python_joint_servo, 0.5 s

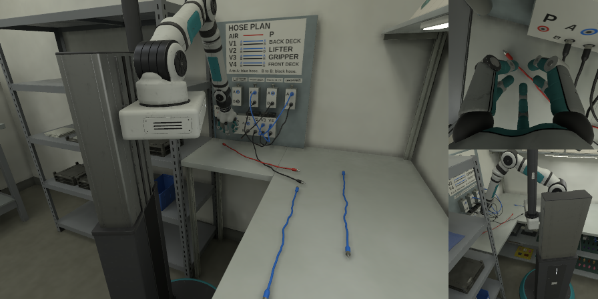R joints -71 53 99 95 1 41, 263 619 119, 14 45 -88, 45 -82 -35, 39, tips 0 -27 146, 26 -9 146, 16 22 146, -16 22 147, -26 -8 147. Torso joints 895. Base. Camera 224 -713 530, 1 93 -37, 100 -2 -2
arm.servo_j([-1.248, 0.932, 1.720, 1.665, 0.014, 0.724])
arm.gripper.move(0.039)
arm.move_thumb(0.000, -0.027, 0.146)
arm.move_index(0.026, -0.009, 0.146)
arm.move_middle(0.016, 0.022, 0.146)
arm.move_ring(-0.016, 0.022, 0.147)
arm.move_little(-0.026, -0.008, 0.147)
torso.move(0.895)
base.move(0.000, 0.000, 0.000)

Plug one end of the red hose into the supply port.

arm.servo_j([-1.153, 0.972, 1.770, 2.070, 0.322, 0.500])
arm.move_index(0.026, -0.008, 0.146)
arm.move_middle(0.017, 0.022, 0.146)
